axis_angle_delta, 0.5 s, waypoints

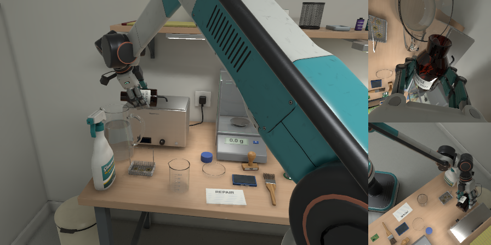R 863 -226 253, 22 -52 -82, 73 -47 50, 69. Camera 12 255 583, 71 -57 -41, -62 -78 2

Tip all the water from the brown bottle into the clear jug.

position: 0.2 0.5 0.8; rotation: -0.88 0.48 -0.02 12.1; gripper: 5.4
